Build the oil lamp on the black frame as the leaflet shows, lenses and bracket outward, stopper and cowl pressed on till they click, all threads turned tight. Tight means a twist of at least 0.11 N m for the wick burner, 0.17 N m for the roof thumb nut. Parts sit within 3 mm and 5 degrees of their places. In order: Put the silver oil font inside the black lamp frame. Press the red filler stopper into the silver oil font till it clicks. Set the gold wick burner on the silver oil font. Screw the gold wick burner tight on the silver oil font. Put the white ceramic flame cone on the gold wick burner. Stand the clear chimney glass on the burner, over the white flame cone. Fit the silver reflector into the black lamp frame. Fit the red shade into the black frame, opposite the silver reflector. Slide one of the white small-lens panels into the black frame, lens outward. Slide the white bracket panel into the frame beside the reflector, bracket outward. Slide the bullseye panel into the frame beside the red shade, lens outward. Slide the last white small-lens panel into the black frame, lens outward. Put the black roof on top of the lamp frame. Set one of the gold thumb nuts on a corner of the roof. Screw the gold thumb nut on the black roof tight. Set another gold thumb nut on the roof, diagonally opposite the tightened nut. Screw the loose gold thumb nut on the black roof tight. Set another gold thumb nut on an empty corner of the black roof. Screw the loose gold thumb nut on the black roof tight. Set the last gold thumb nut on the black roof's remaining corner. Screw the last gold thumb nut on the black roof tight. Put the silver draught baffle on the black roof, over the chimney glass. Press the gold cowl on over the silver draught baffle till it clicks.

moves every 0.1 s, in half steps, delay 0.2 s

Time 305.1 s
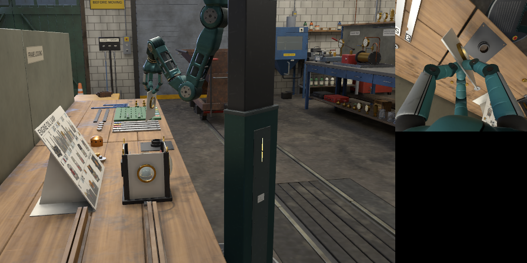C514 R435563726488599508539512409000t500495650i509505652m495503650e487560692

R449480383501452503500
R456480382502452505500
R461478380501452507500
R468478376499452506500
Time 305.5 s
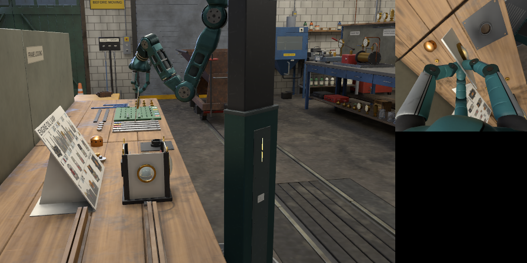C514 R425560704485599506565515426000t500495650i509505652m495503650e483559684

R474480377501454503500
R481480376502454501500
R488478374500454500500
R497480374498456499500
